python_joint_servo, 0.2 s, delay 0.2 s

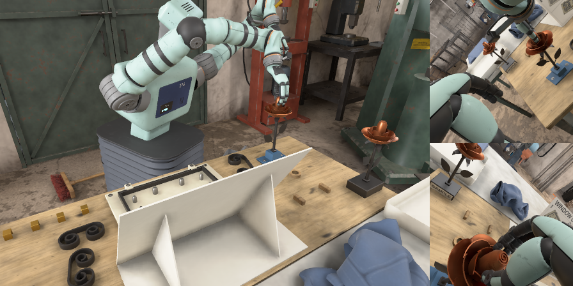R joints 152 13 -112 65 149 -108 146, 533 92 234, -1 1 -100, 74 -67 -1, 26, tips 12 19 104, 18 58 105, 3 57 105. L joints 120 114 -61 118 149 -100 46, 403 321 332, 0 0 -100, -91 42 0, 77, tips 13 6 104, 18 -84 105, 3 -84 105. Torso joints 138. Base. Camera 891 -830 576, -49 73 -47, 83 56 1
right.servo_j([2.652, 0.227, -1.948, 1.139, 2.599, -1.888, 2.552])
right.gripper.move(0.026)
right.move_thumb(0.012, 0.019, 0.104)
right.move_index(0.018, 0.058, 0.105)
right.move_middle(0.003, 0.057, 0.105)
left.servo_j([2.099, 1.991, -1.064, 2.067, 2.598, -1.743, 0.805])
left.gripper.move(0.077)
left.move_thumb(0.013, 0.006, 0.104)
left.move_index(0.018, -0.084, 0.105)
left.move_middle(0.003, -0.084, 0.105)
torso.move(0.138)
base.move(0.000, 0.000, 0.000)

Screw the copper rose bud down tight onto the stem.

right.servo_j([2.650, 0.229, -1.948, 1.145, 2.595, -1.884, 2.552])
right.gripper.move(0.028)
right.move_thumb(0.012, 0.018, 0.104)
right.move_index(0.018, 0.059, 0.105)
right.move_middle(0.004, 0.059, 0.105)
left.gripper.move(0.078)
left.move_index(0.018, -0.085, 0.105)
left.move_middle(0.003, -0.085, 0.105)
